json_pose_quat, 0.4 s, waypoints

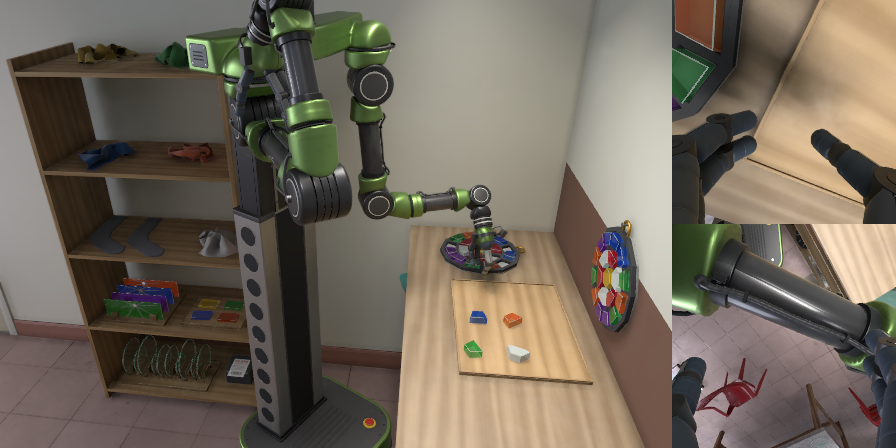R 232 -345 1566, 0 0 -100, 100 0 0, 126, tips 0 -75 146, 12 74 147, -12 74 147. L 386 444 880, 0 0 -100, 78 -62 -1, 44, tips 0 31 145, 12 -30 147, -12 -30 147. Base. Camera 981 -1061 1855, -56 69 -46, 78 62 -2
{"right": {"position": [0.232, -0.345, 1.566], "rotation": [0.001, -0.707, -0.707, 0.001], "gripper": 0.126, "thumb": [0.000, -0.075, 0.146], "index": [0.012, 0.074, 0.147], "middle": [-0.012, 0.074, 0.147]}, "left": {"position": [0.386, 0.444, 0.880], "rotation": [0.002, -0.901, -0.434, 0.001], "gripper": 0.044, "thumb": [0.000, 0.031, 0.145], "index": [0.012, -0.030, 0.147], "middle": [-0.012, -0.030, 0.147]}, "base": [0.000, 0.000, 0.000]}

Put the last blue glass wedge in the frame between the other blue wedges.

{"left": {"position": [0.451, 0.296, 0.872], "rotation": [-0.001, -0.956, -0.294, 0.002], "middle": [-0.012, -0.031, 0.147]}}
